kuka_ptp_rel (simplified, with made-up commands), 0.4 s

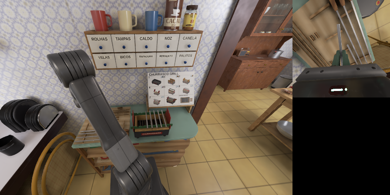R joints -33 42 90 0 48 -26, 506 210 128, 1 0 -100, -85 52 0, 7. Torso joints 494. Base. Camera -84 -18 749, 77 -18 -61, -23 -97 0

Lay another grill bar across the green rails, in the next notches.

PTP_REL {A1 7.79, A2 -8.97, A3 6.06, A4 0.11, A5 3.03, A6 8.63}
GRIP(0.0)
